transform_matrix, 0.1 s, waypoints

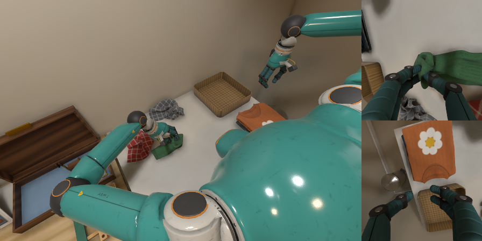R 318 -367 1021, -1 -1 -100, 17 98 -1, 33, tips 0 -26 145, 12 24 147, -12 25 146. L 410 101 857, -10 -50 -86, 16 85 -51, 1, tips 0 10 147, 12 -8 148, -12 -8 149. Base. Camera 1 254 1545, 55 -27 -79, -53 -85 -8
right matrix: -0.985 0.173 -0.006 0.318 0.173 0.985 -0.006 -0.367 0.004 -0.007 -1.000 1.021; gripper: 0.033; thumb: 0.000 -0.026 0.145; index: 0.012 0.024 0.147; middle: -0.012 0.025 0.146
left matrix: -0.983 0.155 -0.098 0.410 0.184 0.846 -0.500 0.101 0.005 -0.510 -0.860 0.857; gripper: 0.001; thumb: 0.000 0.010 0.147; index: 0.012 -0.008 0.148; middle: -0.012 -0.008 0.149
base: 0.000 0.000 0.000

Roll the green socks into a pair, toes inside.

right matrix: -0.985 0.173 -0.006 0.319 0.173 0.985 -0.007 -0.368 0.005 -0.008 -1.000 1.020; gripper: 0.034; index: 0.012 0.025 0.146
left matrix: -0.995 0.074 -0.064 0.414 0.098 0.791 -0.604 0.115 0.006 -0.608 -0.794 0.837; gripper: 0.000; thumb: 0.000 -0.004 0.140; index: 0.012 0.005 0.143; middle: -0.012 0.005 0.143
